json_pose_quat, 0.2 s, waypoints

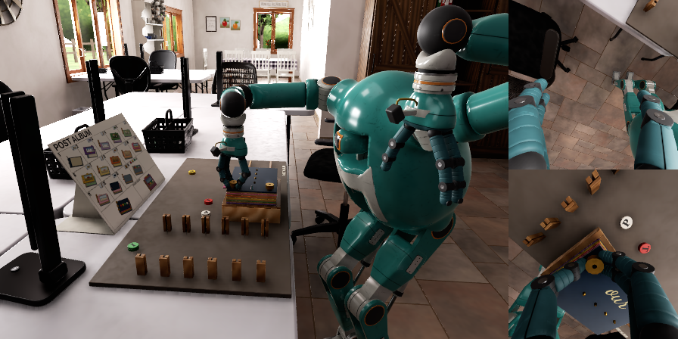R 496 -69 869, -1 0 -100, 52 -85 -1, 16, tips 0 -17 145, 12 16 146, -12 16 146. L 319 423 1053, 0 0 -100, 0 -100 0, 126, tips 0 75 145, 12 -74 147, -12 -74 147. Base. Camera 776 847 1275, -33 -88 -35, -94 35 1
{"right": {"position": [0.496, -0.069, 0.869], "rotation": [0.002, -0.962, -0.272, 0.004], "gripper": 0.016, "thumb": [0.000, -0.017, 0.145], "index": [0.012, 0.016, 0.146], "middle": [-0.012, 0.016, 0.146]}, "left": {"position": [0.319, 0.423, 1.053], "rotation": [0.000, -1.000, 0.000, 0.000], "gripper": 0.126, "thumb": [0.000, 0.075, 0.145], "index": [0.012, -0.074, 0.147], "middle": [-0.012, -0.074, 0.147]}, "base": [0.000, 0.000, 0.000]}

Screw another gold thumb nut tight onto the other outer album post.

{"right": {"position": [0.497, -0.069, 0.869], "rotation": [0.002, -1.000, -0.022, 0.003], "gripper": 0.001, "thumb": [0.000, -0.006, 0.141], "index": [0.012, 0.009, 0.144], "middle": [-0.012, 0.008, 0.144]}, "left": {"position": [0.319, 0.424, 1.053]}}
